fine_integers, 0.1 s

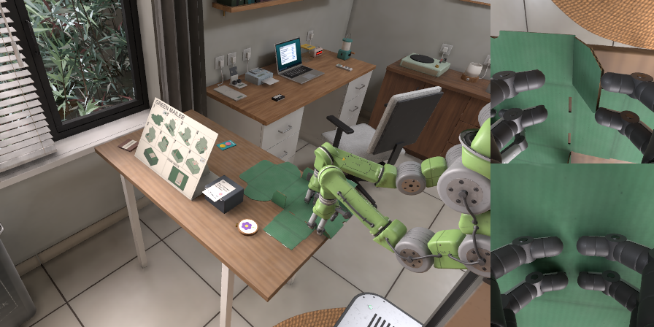R 522 -22 -3, 1 0 -100, -20 98 0, 10, tips 18 -15 127, 18 12 127, -18 12 127, -18 -12 127. L 404 121 62, 1 -20 -98, 0 98 -20, 45, tips 19 31 129, 18 -31 131, -18 -31 130, -18 30 129. Base. Camera 107 973 953, 50 -62 -60, -74 -67 7
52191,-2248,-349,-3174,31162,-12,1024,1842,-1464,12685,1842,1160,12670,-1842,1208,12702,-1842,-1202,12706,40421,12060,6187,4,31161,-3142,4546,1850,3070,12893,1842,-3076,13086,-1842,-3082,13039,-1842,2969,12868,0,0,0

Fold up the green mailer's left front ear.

51803,-2373,-1459,-3154,31283,19,1754,1842,-1710,13045,1842,1598,13028,-1842,1701,13059,-1842,-1702,13006,40319,8776,6341,24,31213,-3325,4078,1850,2570,12993,1842,-3105,13107,-1842,-3090,13030,-1842,2736,12988,-9,-13,-5
